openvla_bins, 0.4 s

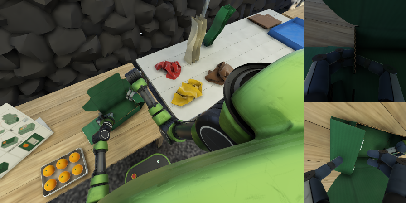R -136 -38 886, -31 61 73, -45 58 -68, 53, tips 0 -36 133, 12 34 134, -12 34 134. L -349 105 906, -53 -24 81, 77 -54 34, 0, tips 0 7 128, 12 -10 131, -12 -9 130. Base. Head -29 60. Camera 1669, 0 -50 -87

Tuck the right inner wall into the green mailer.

144 111 157 103 145 164 107 128 128 128 128 128 128 128 128 128 127 125 126 130 126 129 0 128 128 128 128 128 128 128 127 129 128 128 128 128 128
